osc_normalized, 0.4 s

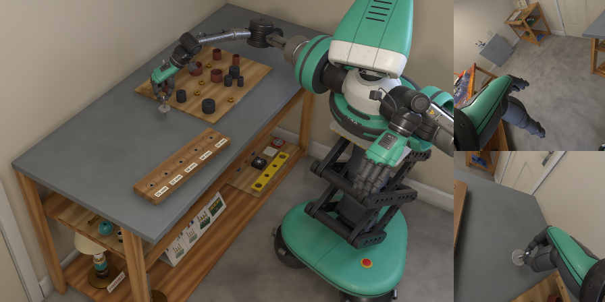R 484 -568 135, 2 0 -100, 89 -46 2, 0, tips 15 38 124, 17 56 125, 7 45 63, -10 43 56, -22 42 51. L 441 250 308, 0 0 -100, -100 0 0, 96, tips 15 12 123, 21 -106 124, 4 -106 125, -13 -107 122, -28 -104 102. Base. Camera 1440 750 1337, -52 -54 -67, -73 69 1

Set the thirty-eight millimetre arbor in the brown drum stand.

[0.250, 0.517, 0.003, -0.002, -0.019, 0.291, 1.00, 0.000, 0.000, 0.000, 0.000, 0.000, 0.000, 0.000, 0.000, 0.000, 0.000, 0.000, 0.000, 0.000, 0.000, 0.000, 0.000, 0.000, 0.000, 0.000, 0.000, 0.000, -1.00, 0.000, 0.000, 0.000, 0.000, 0.000, 0.000, 0.000, 0.000, 0.000, 0.000, 0.000, 0.000, 0.000, 0.000, 0.000, 0.000, 0.000, 0.000]
